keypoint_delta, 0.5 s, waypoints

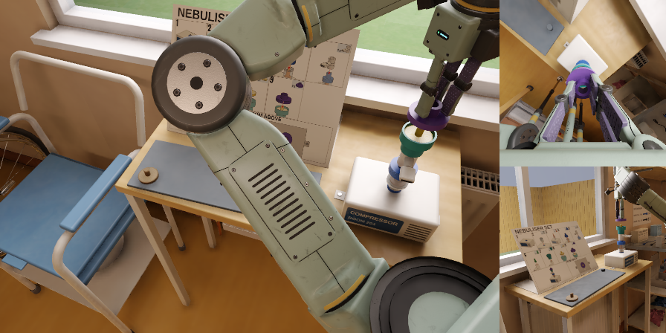R 263 361 419, -1 100 0, 91 1 42, 23. Camera 647, -3 77 64, 100 4 0

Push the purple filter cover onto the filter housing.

R499513500522500510480499491
